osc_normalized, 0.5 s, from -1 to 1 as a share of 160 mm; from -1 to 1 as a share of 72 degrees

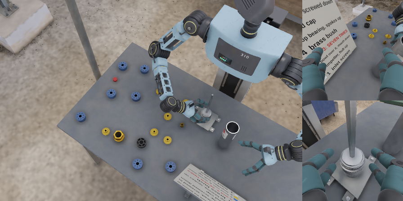R 268 -17 81, -51 70 -51, 81 59 0, 71, tips 19 -44 131, 19 44 131, -19 44 132, -19 -44 131. L 425 254 222, 48 -72 -50, -83 -56 0, 112, tips 19 66 131, 19 -66 131, -19 -66 131, -19 66 131. Base. Camera 923 154 1477, -35 -28 -89, -58 82 -3

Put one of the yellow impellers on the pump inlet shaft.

[0.333, -0.545, 0.039, -0.001, 0.001, -0.169, -0.29, 0.000, 0.000, 0.000, 0.000, 0.000, 0.000, 0.000, 0.000, 0.000, 0.000, 0.000, 0.000, 0.001, -0.002, 0.000, 0.000, 0.000, 0.000, -1.00, 0.000, 0.000, 0.000, 0.000, 0.000, 0.000, 0.000, 0.000, 0.000, 0.000, 0.000, 0.000, 0.000, 0.000, 0.000]
